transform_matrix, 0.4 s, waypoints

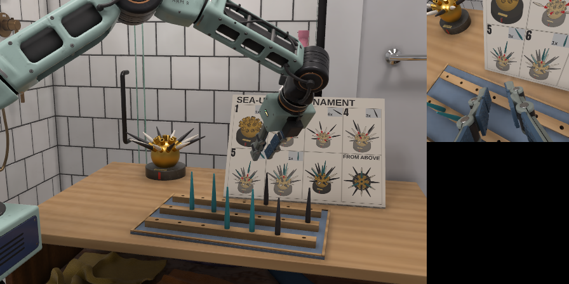R 513 -434 164, 58 36 -73, 54 -84 2, 26. Base. Camera -542 -535 425, 95 20 -22, 21 -98 0
matrix: 0.607 0.544 0.579 0.513 0.406 -0.839 0.363 -0.434 0.683 0.015 -0.730 0.164; gripper: 0.026
base: 0.000 0.000 0.000

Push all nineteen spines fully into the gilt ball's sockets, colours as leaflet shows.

matrix: 0.605 0.544 0.582 0.496 0.395 -0.839 0.373 -0.467 0.691 0.004 -0.722 0.157
